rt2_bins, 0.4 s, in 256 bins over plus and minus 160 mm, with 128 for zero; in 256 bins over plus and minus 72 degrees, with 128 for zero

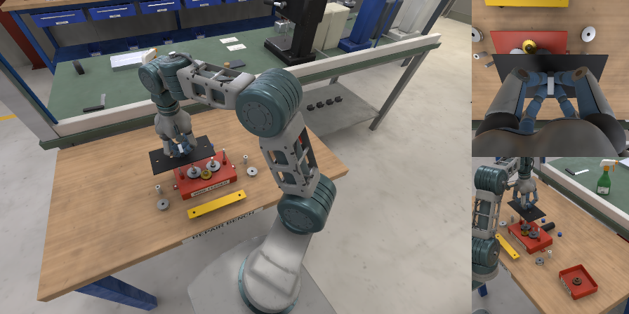R 511 57 170, 0 0 -100, 77 64 0, 17, tips 0 -17 156, 19 0 156, 0 19 157, -17 0 157. Base. Camera 8 125 688, 56 -31 -76, -48 -88 0

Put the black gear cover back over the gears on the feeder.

0 110 90 121 128 128 128 252 128 128 128 128 128 128 128 128 128 128 128 128 128 128 128
